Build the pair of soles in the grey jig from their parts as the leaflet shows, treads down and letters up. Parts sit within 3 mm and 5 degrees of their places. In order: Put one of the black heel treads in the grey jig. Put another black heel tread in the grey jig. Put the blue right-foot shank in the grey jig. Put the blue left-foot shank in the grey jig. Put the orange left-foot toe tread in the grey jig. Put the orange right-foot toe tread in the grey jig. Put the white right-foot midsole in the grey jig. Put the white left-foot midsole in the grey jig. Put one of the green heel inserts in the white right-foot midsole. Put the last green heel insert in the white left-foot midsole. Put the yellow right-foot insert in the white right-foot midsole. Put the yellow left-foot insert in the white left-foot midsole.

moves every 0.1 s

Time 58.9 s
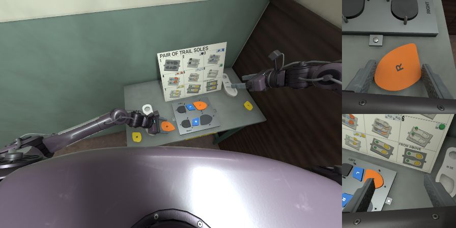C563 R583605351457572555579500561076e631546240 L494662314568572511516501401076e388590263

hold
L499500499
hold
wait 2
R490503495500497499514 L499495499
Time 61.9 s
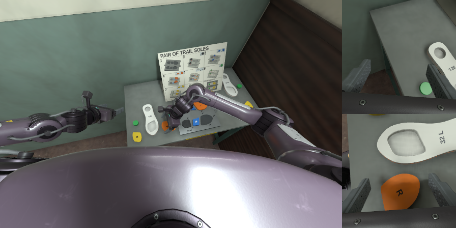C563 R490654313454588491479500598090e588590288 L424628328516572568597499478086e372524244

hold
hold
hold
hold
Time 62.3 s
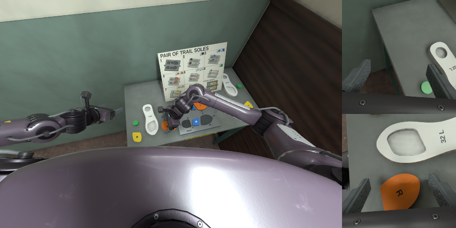C563 R489654313454588491480500598090e588590287 L424628327516572568598499478086e372523244

hold
R502500499 L503499498
R503500499 L504499498
L503499498
hold
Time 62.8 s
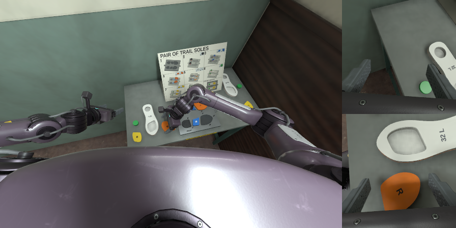C563 R490654313454588491480500598090e588590287 L425628327516572568598499478086e372524244

R501499499
hold
R501500499
R501507500500501500500
R501515500500502500500
R501516499
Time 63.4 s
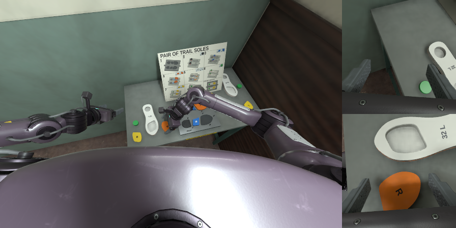C563 R490658313454588491481500598090e588591286 L425628327516572568598499478086e372523244

R500513499
R501509499
R501505499
R501502499
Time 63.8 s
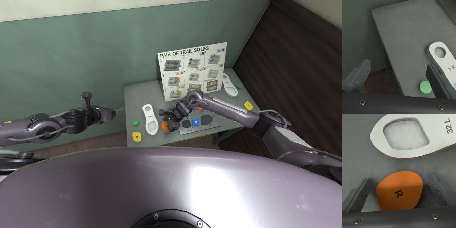C563 R490662313454588491481500598090e588592286 L425628327516572568598499478086e372523244

hold
hold
R501500499500500501478
hold
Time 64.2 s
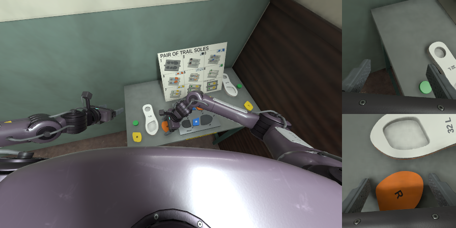C563 R490663313454588491481500598090e588592285 L425628327516572568598499478086e372523244

hold
hold
hold
hold
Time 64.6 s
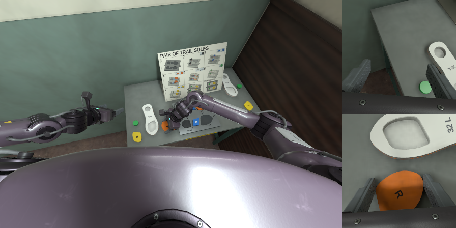C563 R490663313453588491481500598072e588592285 L425628327516572568598499478086e372523244

R501499499
hold
hold
R501499499500500500497
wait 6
R501493499
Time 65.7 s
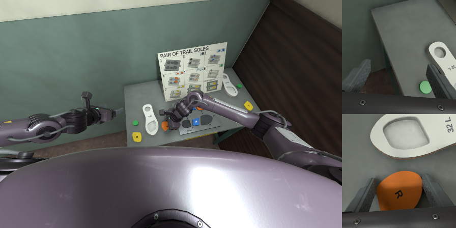C563 R490662313454588491481500598071e588592285 L425628327516572568598499478086e372523244

R501486499
R501479499
R502474499500502500500
R511473502500509500500
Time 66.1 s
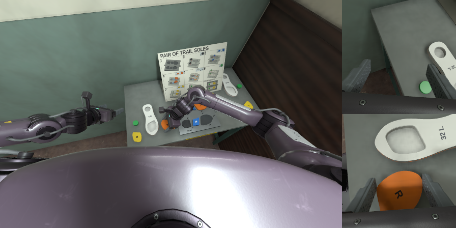C563 R490654313453588492483500598071e589590287 L425628327516572568598499478086e372523244

R521476505500517500500
R528486506500523500500
R531495507500527500500
R532499508500528500500
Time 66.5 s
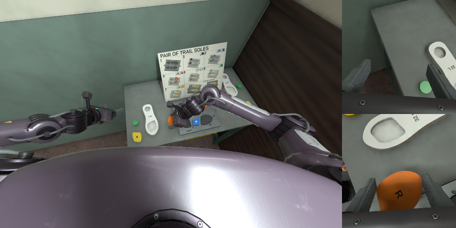C563 R501648316454588507516500599071e601588279 L425628327516572568598499478086e372523244

R532499509500528500500
R533500508500528500500
R533500508500528500500
R533499508500528500500
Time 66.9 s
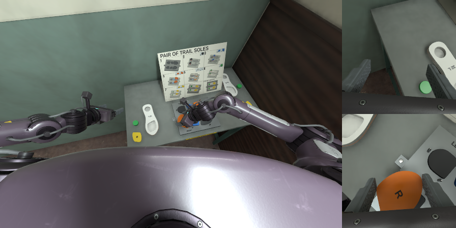C563 R515648320461588526556500583071e610585269 L425628327516572568598499478086e372523244

R534499508501528500500
R534500507501528500500
R534500507500528500500
R534500507500528500500
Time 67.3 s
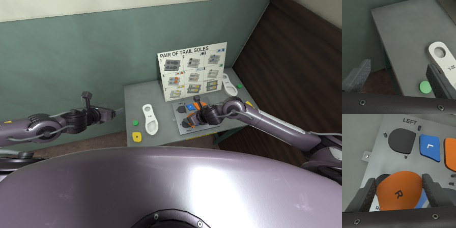C563 R530647324476588540585500552071e616582262 L425628327516572568598499478086e372524244

R534500507500528500500
R534500507500528500500
R534500507500528500500
R535500507500528500500
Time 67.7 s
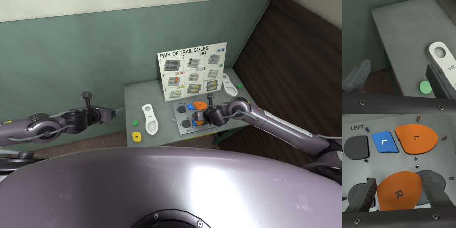C563 R545648328494588547599500511071e618581259 L425628327516572568598499478086e372524244

R533502506500527499500
R526509503500522499500
R518515502500515500500
R510514501500508500500
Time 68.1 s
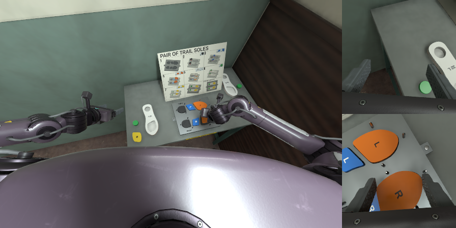C563 R556651330510588546598500478071e617583259 L425628327516572568598499478086e372524244

R504510499
R500505498
R500501499
hold
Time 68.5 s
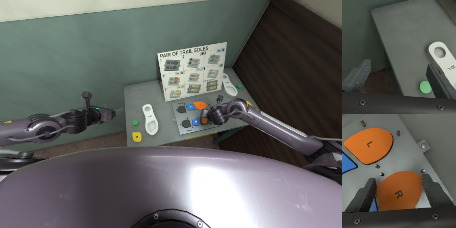C563 R557654330511588546597500476071e617584258 L425628327516572568598499478086e372524244

hold
hold
hold
R499499499
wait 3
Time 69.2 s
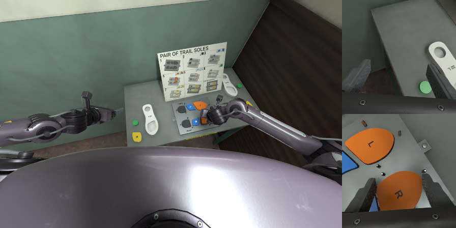C563 R557654330511588546597500476071e616584258 L425628327516572568598499478086e372524244

R501505499
R501511499
R501511499
R501508499
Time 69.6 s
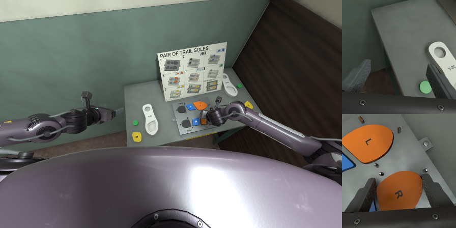C563 R557658330511588546597500476071e617584258 L425628327516572568598499478086e372524244

R501506499
R501503499
R500501499
hold
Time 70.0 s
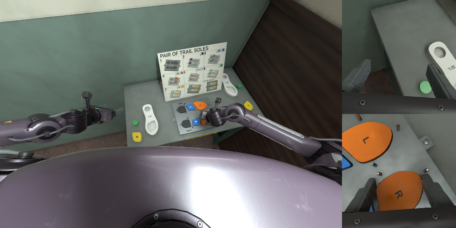C563 R557660330511588546597500476071e617584258 L425628327516572568598499478086e372524244

hold
hold
R500500499500500500509
hold
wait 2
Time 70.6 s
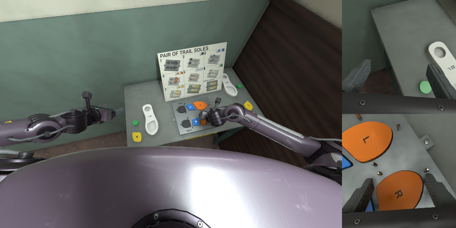C563 R557660330511588546597500476080e617584258 L425628327516572568598499478086e372524244

hold
hold
R501494499
R501487499
R502480500
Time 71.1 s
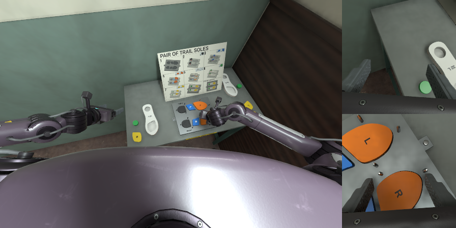C563 R557657330511588546597500476080e617584258 L425628327516572568598499478086e372524244

R506477503501499500500
R518480514502498500500
R532485525503497500500
R539491530503496499500
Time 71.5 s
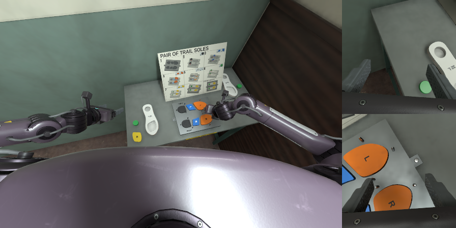C563 R565649336510587548598500479080e621578257 L425628327516572568598499478086e372524244

R539496532504496499500
R538499533504495500500
R537499533505495500500
R536498534505495499500
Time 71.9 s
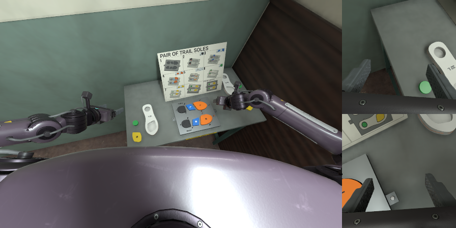C563 R581648351507584554599501486080e624572255 L424628327516572568598499478086e372524244

R535499535505495499500
R532499537505495500500
R531499538506494500500
R528499540506493500500
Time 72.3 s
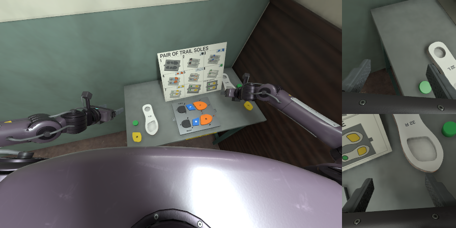C563 R596648368503580560600501494080e623572258 L424628327516572568598499478086e372523244

R525499541506493500500
R521498544507493500500
R517499546507493500500
R509499547508492500500
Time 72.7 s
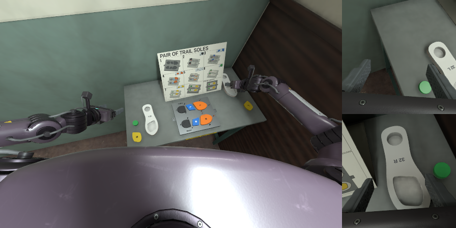C563 R606648388496574568600501506080e617576268 L424628327516572568598499478086e371523244

R501500546508492500500
R497506535506493500500
R496512522504496501500
R497513509
